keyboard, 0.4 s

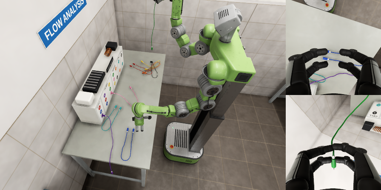R 98 527 1449, -59 48 64, -38 54 -75, 0, tips 15 -5 131, 18 5 132, -18 11 129, -18 -11 129. L -25 1146 609, 0 100 0, 7 0 -100, 26, tips 18 21 130, 18 -21 131, -18 -21 131, -18 21 130. Base. Camera 1284, 0 78 63, 100 0 0

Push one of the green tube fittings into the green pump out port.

L> x1
